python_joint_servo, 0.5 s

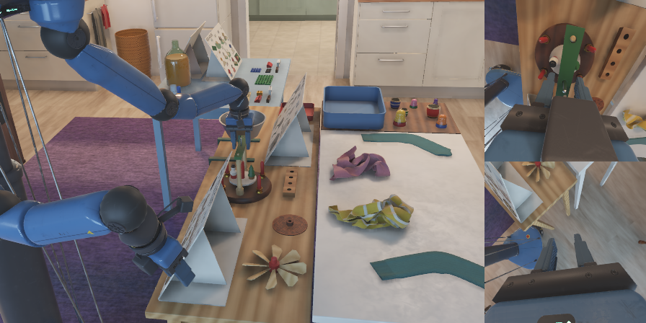R joints -21 43 69 25 -103 115, 614 91 354, -4 43 -90, 100 7 0, 35. L joints 89 38 51 -3 -86 37, 76 801 188, -4 6 -100, 81 59 0, 41. Torso joints 787. Base. Camera 1248 -342 999, -63 62 -47, 71 70 -4
right.servo_j([-0.370, 0.745, 1.211, 0.442, -1.795, 2.002])
right.gripper.move(0.035)
left.servo_j([1.562, 0.671, 0.893, -0.044, -1.504, 0.640])
left.gripper.move(0.041)
torso.move(0.787)
base.move(0.000, 0.000, 0.000)

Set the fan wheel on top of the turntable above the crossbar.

left.servo_j([1.555, 0.655, 0.955, -0.047, -1.546, 0.645])
left.gripper.move(0.042)
